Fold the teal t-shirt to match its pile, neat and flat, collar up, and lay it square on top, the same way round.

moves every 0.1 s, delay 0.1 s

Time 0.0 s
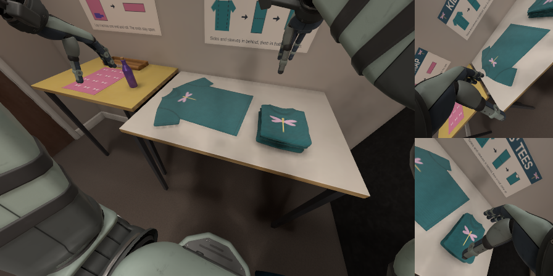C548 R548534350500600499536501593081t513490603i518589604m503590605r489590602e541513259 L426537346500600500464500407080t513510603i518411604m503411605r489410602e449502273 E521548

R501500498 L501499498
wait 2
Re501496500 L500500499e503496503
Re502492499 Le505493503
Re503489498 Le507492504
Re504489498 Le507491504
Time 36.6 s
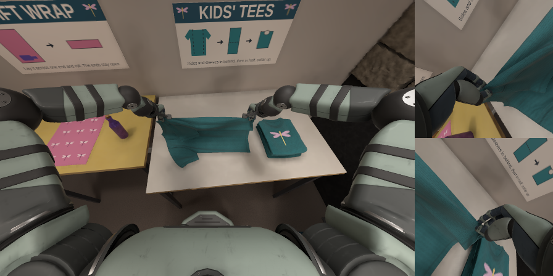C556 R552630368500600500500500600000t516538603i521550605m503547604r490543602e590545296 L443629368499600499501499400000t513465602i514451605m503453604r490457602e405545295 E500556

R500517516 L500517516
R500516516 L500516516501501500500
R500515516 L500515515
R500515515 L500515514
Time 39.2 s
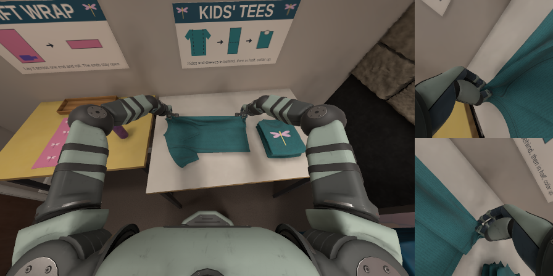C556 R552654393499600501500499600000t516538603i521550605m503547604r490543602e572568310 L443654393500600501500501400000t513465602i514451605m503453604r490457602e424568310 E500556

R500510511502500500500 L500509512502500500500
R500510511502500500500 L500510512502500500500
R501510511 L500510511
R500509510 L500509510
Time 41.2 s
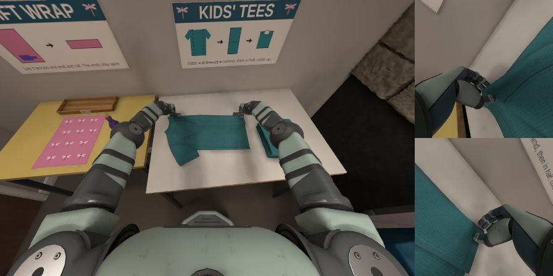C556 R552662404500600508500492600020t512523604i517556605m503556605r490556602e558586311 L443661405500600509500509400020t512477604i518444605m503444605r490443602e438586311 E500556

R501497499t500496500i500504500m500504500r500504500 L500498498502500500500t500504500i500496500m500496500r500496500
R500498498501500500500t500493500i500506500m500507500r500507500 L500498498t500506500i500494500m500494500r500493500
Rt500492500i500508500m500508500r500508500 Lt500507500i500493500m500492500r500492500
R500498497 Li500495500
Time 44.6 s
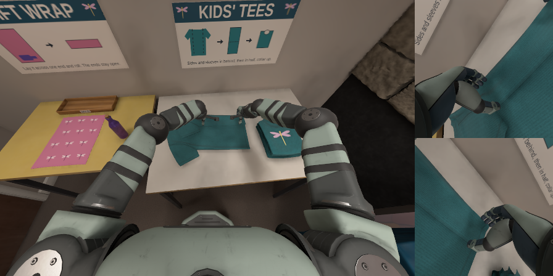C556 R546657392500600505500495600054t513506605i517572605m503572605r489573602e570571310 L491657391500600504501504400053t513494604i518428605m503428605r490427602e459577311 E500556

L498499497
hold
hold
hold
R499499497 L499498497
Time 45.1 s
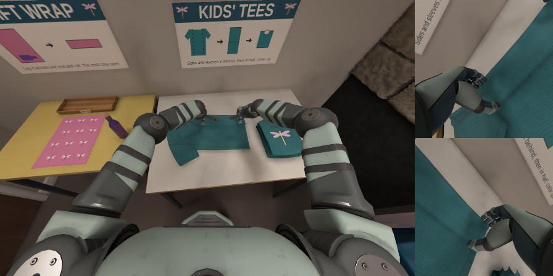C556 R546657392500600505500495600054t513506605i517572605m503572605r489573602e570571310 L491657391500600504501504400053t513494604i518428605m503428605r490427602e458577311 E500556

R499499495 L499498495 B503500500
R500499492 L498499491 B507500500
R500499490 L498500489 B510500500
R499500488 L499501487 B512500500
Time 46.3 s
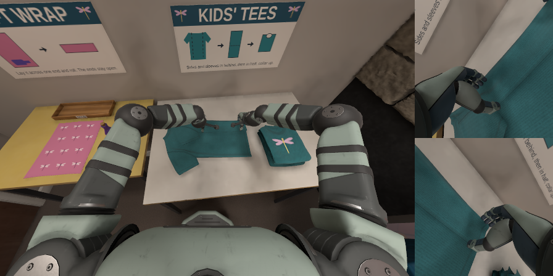C556 R546658380500600505500495600054t513506605i517572605m503572605r489573602e578565307 L491657378500600504500504400053t513494604i518428605m503428605r490427602e449570312 E500556

hold
hold
hold
hold
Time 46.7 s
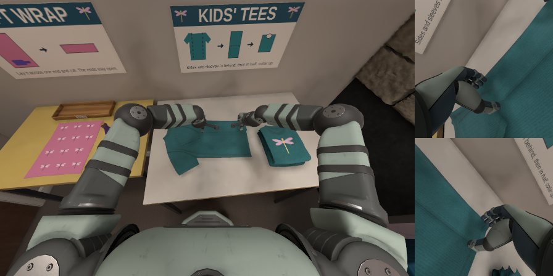C556 R546657380500600505500495600054t513506605i517572605m503572605r489573602e578565307 L491656379500600504500504400053t513494604i518428605m503428605r490427602e449569313 E500556

R499502500 L499502499
R499505499 L499505499
R499508499 L500508499
R499510499 L500510499
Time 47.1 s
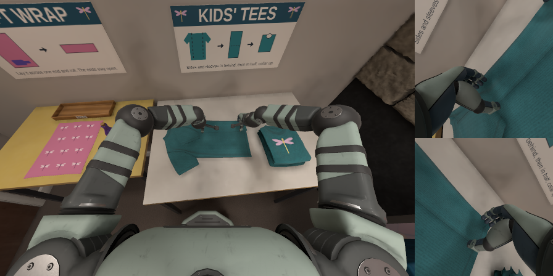C556 R546659380500600505500495600054t513506605i517572605m503572605r489573602e578566307 L491658379500600504500504400053t513494604i518428605m503428605r490427602e449570312 E500556

R499511500 L500511499
R499510500 L499510500
R499508500 L499509499
R499506499 L499507499
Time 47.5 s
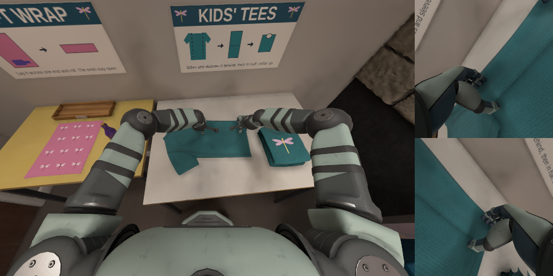C556 R546664380500600504500496600054t513506605i517572605m503572605r489573602e576570308 L491663379500600504500504400053t513494604i518428605m503428605r490427602e451574312 E500556

R499504499499500500500 L500503499
hold
hold
L499500499
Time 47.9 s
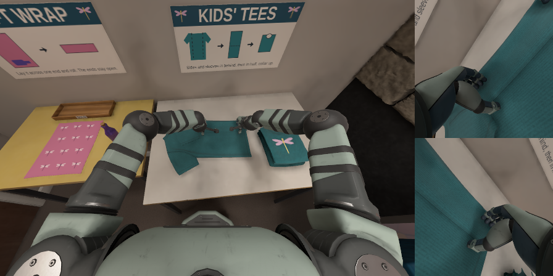C556 R546666380500600504500496600054t513506605i517572605m503572605r489573602e575571309 L491664379500600504501504400053t512494604i518428605m503428605r490427602e451575312 E500556

hold
R500500499 L499501499
R500501499 L499502499m501499500
hold
R499501499 L499502498
hold
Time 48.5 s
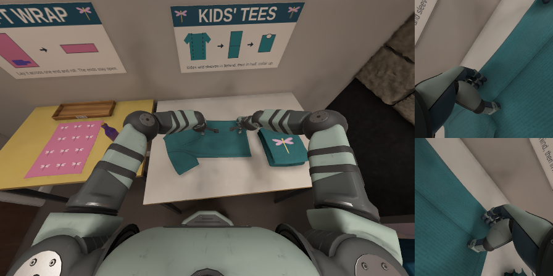C556 R546666381500600504500496600054t513506604i517572605m503572605r489573602e575572309 L491665379500600504501504400054t512494604i518428605m504427605r490427602e452576313 E500556

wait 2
Rt500498500i500502500m501502500r500501500 L499502500t500501500i499498500m500498500r500498500
R499501500 Lt500502500
R499501501t500496500i500503500m500505500r500503500 L499502501t500504500i500495500m500495500r500497500
R500501501t500497500i500501500m500503500r500501500 L499502501t501502501i500497500m499497501r500499500
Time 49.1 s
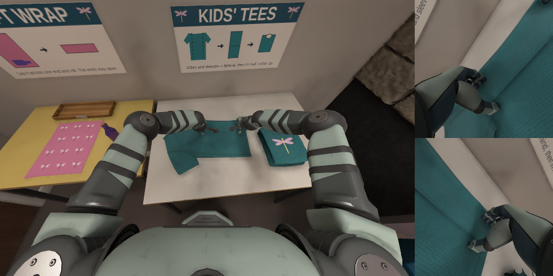C556 R546666381500600504500496600056t513505604i518574605m504573605r489574602e575572309 L491665380500600504501504400056t512495604i517427605m504427605r490426602e452576313 E500556

R500501501t500495500i500504500m500506500r500504500 L499502501t501505501i500495500m499494501r500497500
R500501501t500496500i500502500m500503500r500502500 Lt501503500m499496500r500498500
R500501501t500494500i500504500m500506500r500504500 L499503500t501505500i500494500m500494500r500496500
R499501501m500504500r500502500 L499503500t500507499i500496500m500493499r500495500
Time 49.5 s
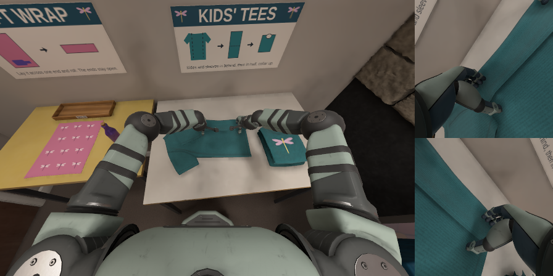C556 R546666382500600503500497600064t513501605i518577605m504578605r489577602e574572309 L491665381500600504501504400064t513499605i517422605m503422606r490423602e452576312 E500556

Rt500494499i500505500m500506500r500504500 L500503500t500507499m500493499
R499501500t500495499i500504500 L500503500
Rt500495499i500504500 L499502499i500501500
R500501499 Lt501498500m500501500r500503500
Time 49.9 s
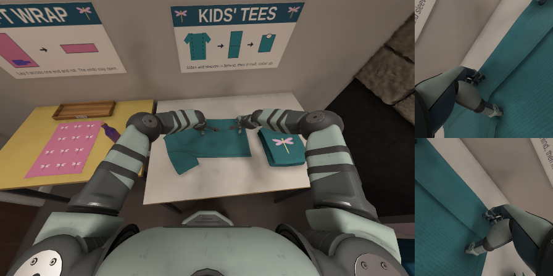C556 R546666383500600504500496600073t512497604i518581605m504584605r489581602e574572309 L491665382500600504501504400074t512503604i517418605m503416605r489418602e453577312 E500556

Rt500498500i500499500m499500500 Lt501491501i500504501m500504501r500505500
Rt500505501m500499500r500497500 Lt501488501i500505501m500505501
Rt501511502i500496501m500497501 Lt501490501
Rt501515501i500494501m500496500r500497500 Lt500494501i500502500m500503500r500502500
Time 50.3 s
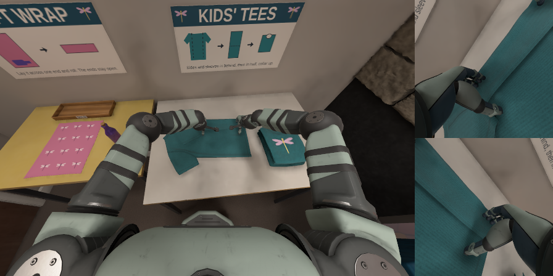C556 R546666383500600504500496600075t512496604i518582605m503584605r489581602e573573310 L491665382500600504500504400068t512500605i517421606m503418605r490423602e453577312 E500556

Ri500494501 Lt500498500r500502500
Rr500499500 Lt500499500i500500499
Ri500497500m500498500r500497500 Lt500501500i500499500
Rt500502499m500498500r500496500 Lr500501500
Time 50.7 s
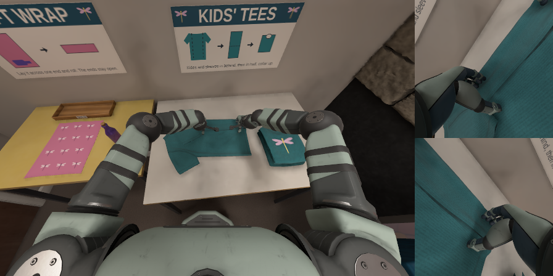C556 R546666383500600503500497600060t513506605i518577606m503581605r489578602e573573310 L491665382500600504500504400063t512497605i517423606m503420605r490424602e453577313 E500556

Rt500500499i500499499m500498500r500496500 Li500499500
Rm500498500r500497500 Lr500501500
Ri500499499m500497500r500496500
Rt500501500
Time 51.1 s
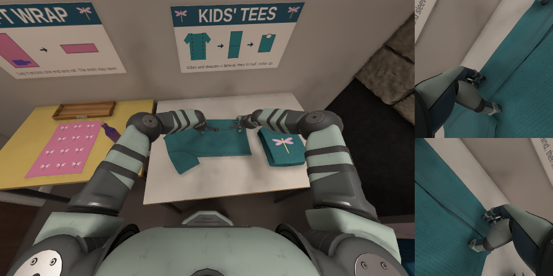C556 R546666383500600503500497600057t513507604i518575606m503578605r489574602e573573310 L491665382500600504501504400064t512498605i517422606m503420605r490425602e453577312 E500556

R499501499502500500500t500499500i500501500m500499500r500499500 L498503498501500500500t500501499r500499500
R499501499503500500500i500500501m500498500r500501500 L498503499502500500500t500503499i500498499m500499500r500496500
R500502500t500495500i500503500m500501500r500507500 Lt500506499i500495499m500496500r500491500
Rt500497500i500499500m500498500r500504500 L499502500t500502500i500499500m501500500r500496500
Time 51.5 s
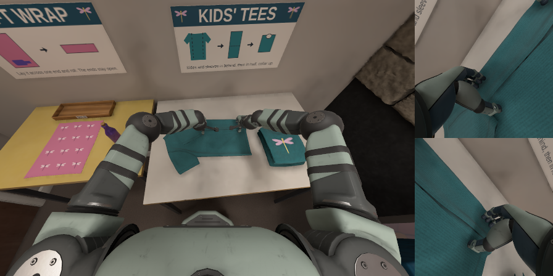C556 R546666383500600506500494600057t512506604i518575606m503576605r489572602e574573310 L491665382500600505501505400065t512499604i517422606m503420605r490424602e453577312 E500556

R500502500t500494500i500503499m500502500r500505500 L499502501t500505500i500497500m501498500r500495500
R500502500t500497500i500500499m500499500r500501500 Li501500500m501500500r500500499
R500502500t500493500i500504500m500503500r500503500 L499502500t501505500i500497500m500496500r500496500
R499502500t500497500i500500501m500499500r500499500 L499502500i500499500m500498500r500499500
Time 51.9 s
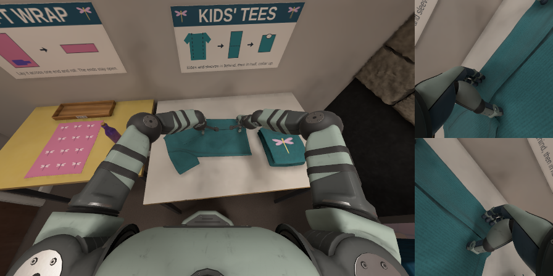C556 R546666384500600506500494600061t512502604i518576605m503577605r489577602e574573309 L491665383500600505501505400073t512504604i517418605m504418605r490418602e453577312 E500556

Rt500494500i500503500m500503500r500503500 L499502500t501505499i500496500m500494500r500496500
R500502500t501496500i500501500m500501500r500501500 L499502500t501503499i500499500m500496500r500499500
R500502500t501493500i500504500m500505500r500505500 L499502500t501506498i500496499m499493500r500495500
R500502500t501491498i500505500m500507500r500507500 L499502500t501507498i500496499m499493500r500495500
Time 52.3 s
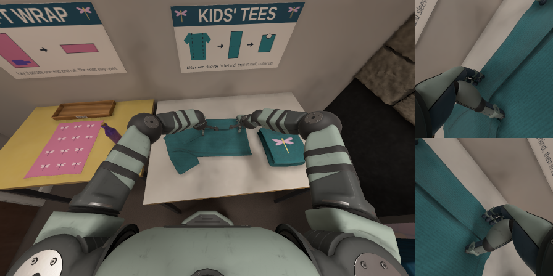C556 R546666385500600506500494600069t512497604i518579605m503578605r489579602e573573310 L491665383500600505501505400080t512508604i518415605m504413605r489415602e454578312 E500556

Rt501489496i500506500m500510500r500510500 Lt501506497
Rt501490496i500506499m500508500r500507500
Ri500505499
Rt500497499 Lt503500500
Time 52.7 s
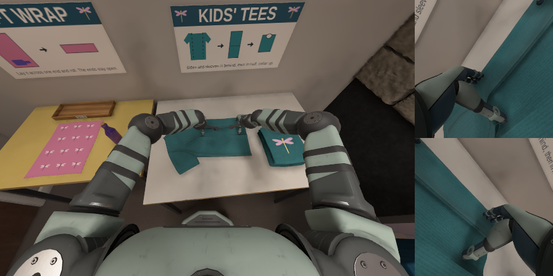C556 R546666385500600506500494600081t513487602i518587605m503588605r489589603e573573309 L491665384500600505501505400080t513514601i518411604m503407605r489410602e454578312 E500556

Rt500501500 Lt502499500m501500499
Rt500503501m500501500 Lt501498501m501501500
Rt500505502 Lt503498501
R499500499501500500500t500506502 Lt503497501m500502500
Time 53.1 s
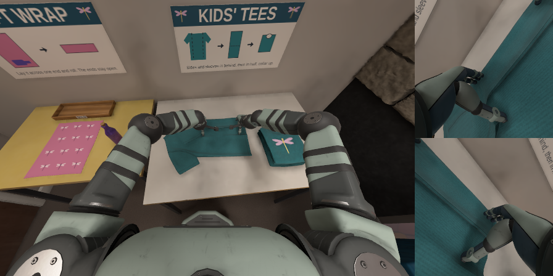C556 R546666385500600506500494600081t513486601i518589604m503589605r489590603e573574310 L491665383500600506501506400080t514513601i518411604m503407605r489410602e454578312 E500556

Rt500507502 Lt503497501
Rt500508502 Lt502496501m500502500
Rt501507502 Lt502496501m500502500
R500501500t501507502 Lt501495501
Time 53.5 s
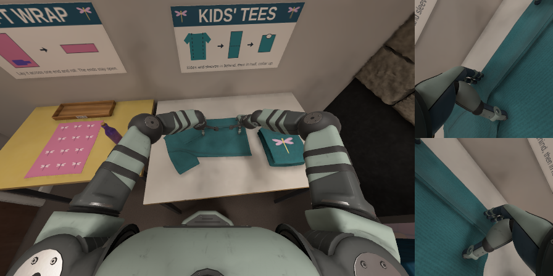C556 R546666385500600506500494600081t513490603i518589604m503590605r489590603e573573310 L491665384500600506501506400080t517511602i518411604m503409605r489410602e454578312 E500556

Rt501507502 Lt501496501
Rt501506501 Lt501496501m500502501
Rt500504501
Rt500503500 Lt501498500
Rt500501500
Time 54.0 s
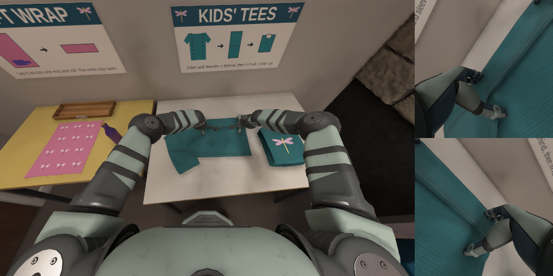C556 R546666385500600506500494600081t513493604i518589604m503590605r489590603e573573310 L491665384500600505500505400080t518509603i518411604m503410605r489410602e454578312 E500556

Rt500501499
hold
Rt500501500 Lt500498500
Rt500502501 Lt499498500
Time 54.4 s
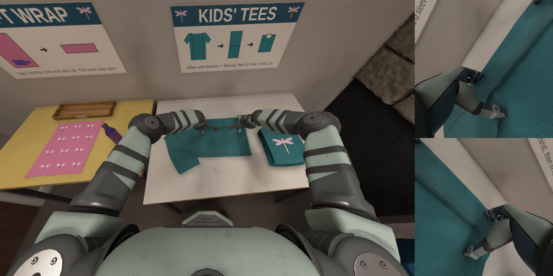C556 R546666385500600506500494600081t513493603i518589604m503590605r489590603e573573310 L491665384500600506500506400080t517508602i518411604m503411605r489410602e454578312 E500556

hold
Lt499498501
Lt500499501
Lt499499501
Lt501499500
Lt499499500
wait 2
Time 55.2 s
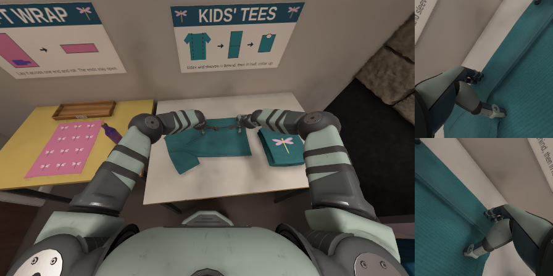C556 R546666385500600506500494600081t513493603i518589604m503590605r489590603e573573310 L491665384500600506501506400080t516508602i518411604m503411605r489410602e454578312 E500556

Lm499500500
hold
Lt501499501
Lt499499500m501500500
Lt501499500
Lt500499500
Lt501499500
Lt499499501
hold
hold
Lt500499500
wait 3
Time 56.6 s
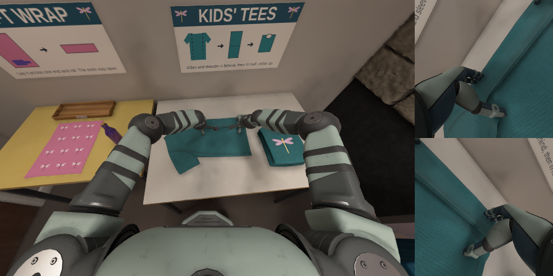C556 R546666385500600506500494600081t513493603i518589604m503590605r489590603e573573310 L491665384500600505501505400080t517508602i518411604m503410605r489410602e454578312 E500556

Lt499499500m499500500
hold
Lt500499500
Lt499499501
hold
Rt501501500 Lt500499500m500501500
Lt500499500
hold
Rt500502500 Lm501500500
Lt501499500
Lt499499500
Lt501499500
hold
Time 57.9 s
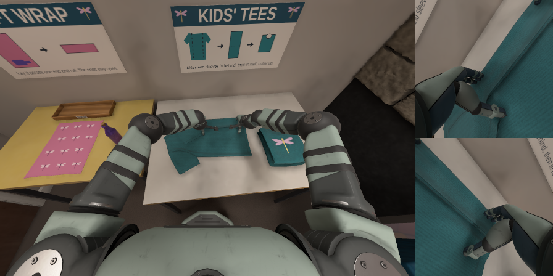C556 R546666385500600506500494600081t513493603i518589604m503590605r489590603e573573310 L491665384500600505501505400080t517508602i518411604m504410605r489410602e454578312 E500556

Lt499499500
hold
Lt499499501
hold
Lt501499501m500501500
Lt500499500
R500500499 L499500499
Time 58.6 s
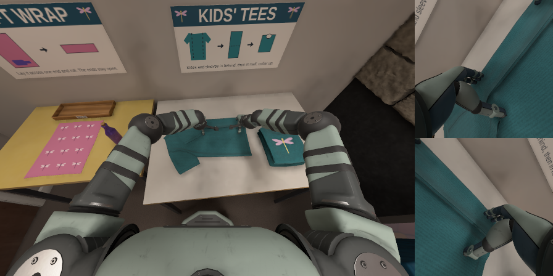C556 R546666385500600506500494600081t513493603i518589604m503590605r489590603e573573310 L491665384500600505501505400080t517508603i518411604m504410605r489410602e454578312 E500556

R500496499 L499494499
R500492499 L499488499t501499500m499500500
R499487499t500500501 L499483499t497501501
R499484498t500497501 L499481498i500501500m500501500r500501500
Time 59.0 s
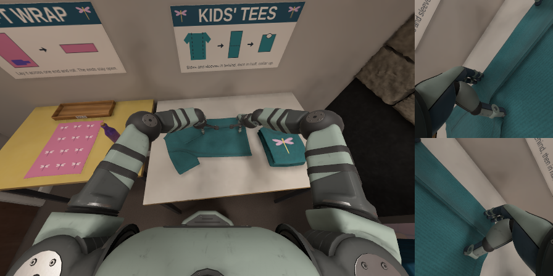C556 R546664384500600506500494600081t513494603i518589604m503590605r489590603e573572309 L491662383500600505500505400080t517507603i518411604m503411605r489410602e453576312 E500556

R499483499 L498482498t497502501
R499485499t499499500i500498501m500497500r500498500 L498485497500498500500t498498501i500501500m500503500r500502500
R500488498 L496486493499497500500t499497501i500503501m500501500r500504500
R500490495499499500500t500504501m500498500 L493487488499496500500t499496501i500505501m500502500r500501500
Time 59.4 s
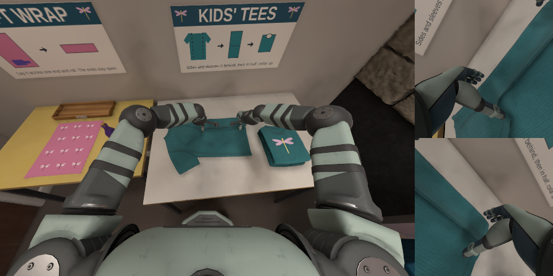C556 R546658385500600507500493600081t513492604i518588605m503588605r489589603e575568309 L491655383500600505502505400080t513508604i517412604m503413605r489412602e452571312 E500556

R501490490498499500500i500496501m500496500r500496500 L488488483499495500500t500496500i500506501m500505500r500504500
R501490486t500507502i500497501m500499500r500494500 L486489477498495499500t500495501m500502500r500506500
R502490481498500499500t500517502i500492502m500496500 L483489471498495499500t500484502i500508502m500505501r500507500e477488499
R502491477t500502500i500498500r500500499e514493493 L482489468498495500500t500499500i500502500r500501500
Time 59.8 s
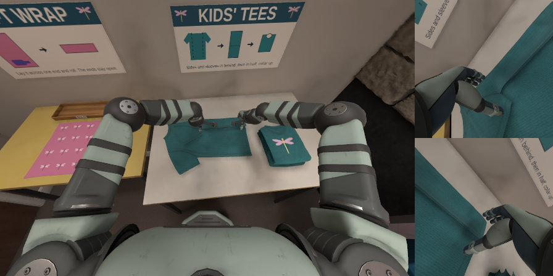C556 R547654380500600505499495600075t513497605i518584606m503585605r489583603e578563307 L486650375500600503509503400072t513502605i517419606m503416605r490418602e446564312 E500556

R503492474498499500500t500499498i500496499m500495500r500498500e515491492 L482491466498495500500t500500499i500502499m500505500r500502500
R504493472t500497498i500495499m500494500r500495500e515490491 L483493465498495500500t500502499i500501499m500506500r500505500
R504494471498500500500t500504499i500492499m500491500r500491500e514491491 L485496465498495500500t500496499i500505499m500508499r500509500
R503496472498500500500t500504500i500497500m500494500r500495500e513495492 L487498466499495500500t500492500m500505500r500510500
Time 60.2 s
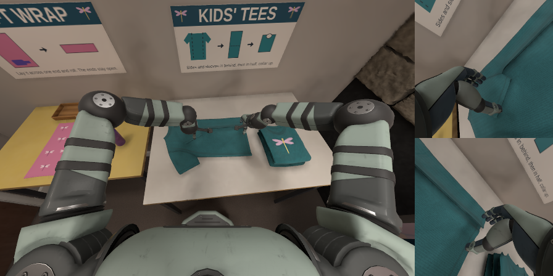C556 R548651371500600502498498600066t513500605i518578606m503580605r489581602e585558303 L480647362500600501515501401064t513499605i517422605m503421605r490421602e436559311 E500556

R502498474t500505500i500496500m500495500r500495500 L488499467499495500500t500493500i500505500m500505500r500505500
R503499475499500500500t500505500i500495500m500495500r500495500 L489501467499495500500t500497499i500506500m500505500r500505500
R503501474i500496500m500495500 L490502465500495500500t500498499i500506500m500505500r500504500
R503502474t500504500i500496500m500495500r500495500 L491503464500496501500t500497500i500505500m500505500r500505500e506495500
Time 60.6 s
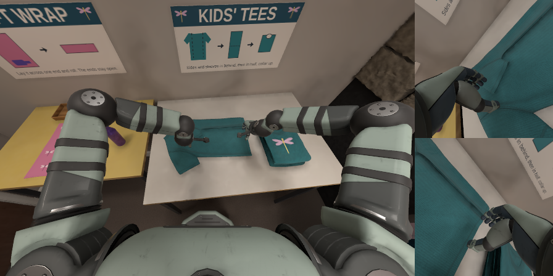C556 R550651358500600500498500600052t513507605i518571605m503572605r489572602e591556300 L474647347501600500524500403049t513491604i517430605m503430605r490431602e432556310 E500556

R503503474t500504500i500495500m500495500r500495500 L492504464500496501500t500499500i500501500m500502500e515490500
R503503475t500504500m500495500r500495500 L492504466500496500500t500492500i500504500m500502500r500503500e521486499
R503504476t500504500i500495500m500495500r500495500 L493505468499496500500t500499500i500501500m500502500e524487498
R502505478t500504500i500495500m500495500r500495500 L494506471499496500500t500497500i500505500m500505500r500503500e526491498
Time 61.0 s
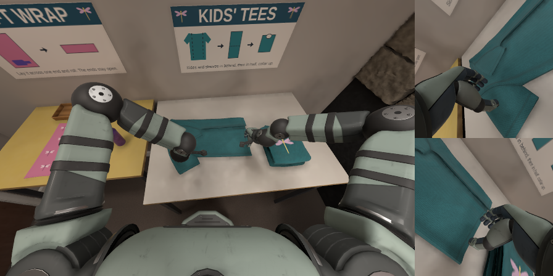C556 R551652348500600500498500600042t513511605i518566605m503566605r489566602e595556296 L471649332500600501529501404040t513487604i517434605m503433605r490435602e438553310 E500556

R502506482t500504500i500495500m500496500r500495500 L495506475500496500500t500498500i500502500m500501500e528494498
R501505485t500504500i500496500m500496500r500495500 L496506479500496500500t500490499i500505500m500502500r500503500e527496498
R500506488t500504500i500497500r500497500 L497506483500496500500t500499500i500501500m500502500e526497497
R500506490t500502500i500499500m500499500 L498507485500497500500t500499500i500502500m500504500e524500497
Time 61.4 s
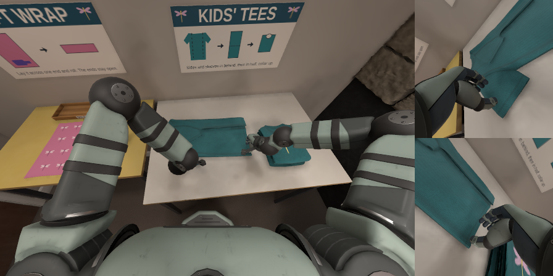C556 R552654341500600500498500600032t513516605i518560605m503560605r489560602e598557294 L469652322500600500534500406032t513482604i517438605m503436605r490438602e450549309 E500556

R500508493t500506499i500496499m500498499 L499510488t500492498i500505499m500503499e516506500
R500510495t500501500i500499500m500499500 L500513491t500499500i500501500m500501500
R499510497t500502500i500499500m500499500 L500514494t500496500i500502500m500502500
R499509497i500502500 L499512496t500504501i500498500m500500501
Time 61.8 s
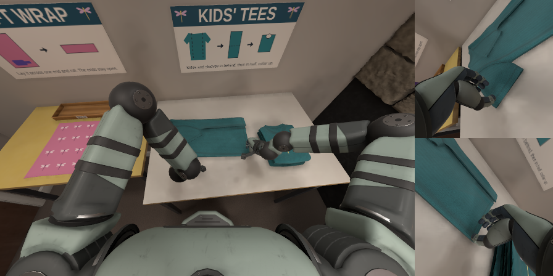C556 R552658338500600500498500600026t513519604i517558605m504559605r489560602e599559294 L469657318500600500536500407026t513479604i517441605m503439605r490439602e458551309 E500556

R499505498i500501500 L499507497i500499500
Rm500501500
hold
hold
hold
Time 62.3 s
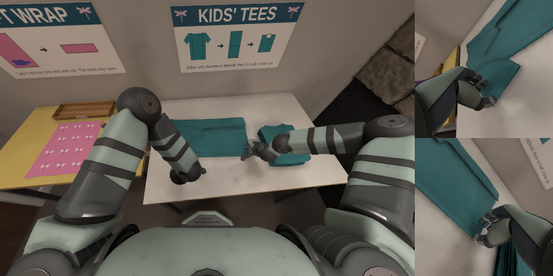C556 R552660338500600500498500600027t513520604i518559605m504559605r489560602e599561295 L469659317500600500536500407029t513481604i517440605m503439606r490439602e460555310 E500556

hold
hold
L500500500
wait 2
R499500499 L499500499
R499502499 L499503499
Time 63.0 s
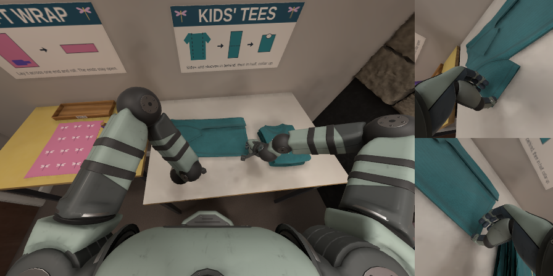C556 R552660338500600500498500600027t513520604i518559605m504560605r489560602e599561295 L470659317500600500536500407029t513482604i517440605m503439606r490439602e460555309 E500556

R499505499501500500500 L499506499501500501500
R498508499502500500500 L499509499502500501500
R499509499502500500500 L500510498
R499508500502500500500 L500509498502500500500
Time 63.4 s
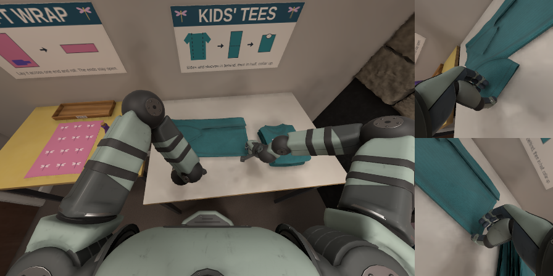C556 R552663338500600501498499600027t513520604i518559605m504560605r489560602e598563295 L470662318499600502536502407029t513482604i517440605m503439606r490439602e462558310 E500556

R498507500 L499507499
L499504499
hold
hold
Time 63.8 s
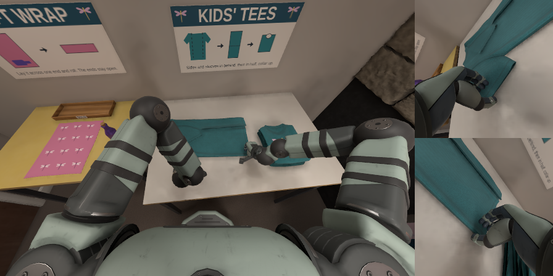C556 R551666338500600503498497600027t513520604i518559605m504560605r489560602e598565296 L470665317499600503536503407029t513482604i517440605m503439606r490439602e464561310 E500556

R499501499 L499501499
R499502499 L499503499
hold
Rt500499500 Lm500499500
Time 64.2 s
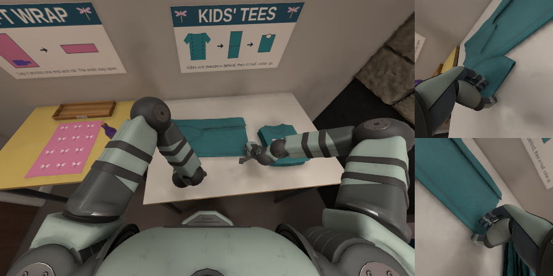C556 R551666338499600503498497600027t513520604i517559605m504560605r489560602e597565297 L470665318499600504536504407029t513481604i517440605m503440605r490439602e464562310 E500556

Rm500499500 Li501499501
hold
R499502499501500499500t500501500i500499500r500498500 Lt500499500i500500501m500501500r500502500
R499502499503500500500t500502500r500496500 L499503499502499501500i500501500m500501500r500504500
R500502499504500500500t501508499i500496499m500499500r500495500 L499503499504500502500t500493499i500504499m500502500r500506500
R501502499503500500500t502514497i500493498m500497499r500496500 Lt501487497i500507498m500503499
